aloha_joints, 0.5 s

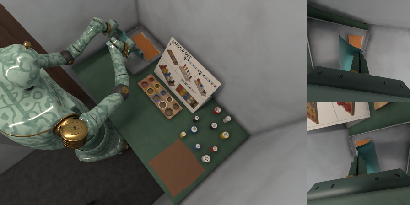R joints 70 -6 -66 63 45 -100 9, 643 32 170, 67 -11 -73, -73 10 -68, 2. L joints 44 11 -13 88 43 -95 124, 664 224 171, 67 -8 -74, 73 -11 68, 2. Torso joints 344. Base. Camera 212 -571 1164, 23 25 -94, 71 -71 -1
[0.766, 0.194, -0.227, 1.535, 0.749, -1.664, 2.168, 0.01, 1.216, -0.106, -1.152, 1.100, 0.780, -1.752, 0.150, 0.02, 0.344, 0.000, 0.000, 0.000]

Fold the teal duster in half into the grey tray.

[0.832, 0.181, -0.251, 1.380, 0.703, -1.528, 2.104, 0.00, 1.263, -0.144, -1.174, 0.927, 0.737, -1.579, 0.058, 0.05, 0.344, 0.000, 0.000, 0.000]
